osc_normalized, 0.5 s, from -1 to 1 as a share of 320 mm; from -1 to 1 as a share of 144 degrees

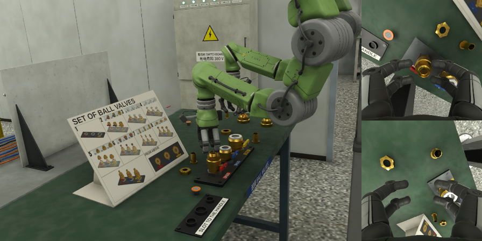R 400 -249 130, -1 1 -100, -85 53 2, 47, tips 19 -31 131, 18 31 131, -18 31 131, -18 -31 131. L 366 94 102, 0 0 -100, 56 -83 0, 32, tips 19 24 130, 18 -25 131, -18 -23 130, -18 24 131. Base. Camera -84 1045 532, 48 -83 -29, -88 -48 -8

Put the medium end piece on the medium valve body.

[-0.008, -0.455, -0.058, 0.001, -0.002, 0.043, 0.26, 0.000, 0.000, 0.000, 0.000, 0.000, 0.000, 0.000, 0.000, 0.000, 0.000, 0.000, 0.000, 0.069, 0.415, 0.085, -0.001, 0.001, 0.167, 0.41, 0.000, 0.000, 0.000, 0.000, 0.000, 0.000, 0.000, 0.000, 0.000, 0.000, 0.000, 0.000, 0.000, 0.000, 0.000]
